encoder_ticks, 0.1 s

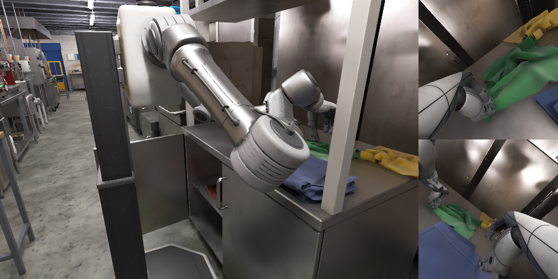R joints 9 59 -28 134 18 -63 51, 554 -302 1032, 26 4 -97, 95 16 26, 48, tips 13 19 134, 25 83 135, 7 83 135, -11 83 131. L joints 38 6 -50 81 -3 -82 67, 675 -16 896, 4 0 -100, -99 -14 -4, 0, tips 17 -44 135, 24 -50 134, 8 -55 136, -11 -51 132. Torso joints 842. Base. Camera -79 -868 1280, 34 88 -32, 93 -37 -2
2148,2717,1731,3574,2248,1336,2624,48,13,19,134,25,83,135,7,83,135,-11,83,131,2480,2121,1480,2974,2018,1113,2813,0,17,-44,135,24,-50,134,8,-55,136,-11,-51,132,842,0,0,2048

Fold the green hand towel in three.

2147,2717,1730,3573,2247,1337,2624,48,13,18,134,25,83,135,7,84,135,-11,82,132,2472,2180,1460,3032,2052,1112,2818,0,22,-80,116,19,-32,125,5,-44,129,-11,-52,132,843,0,0,2048
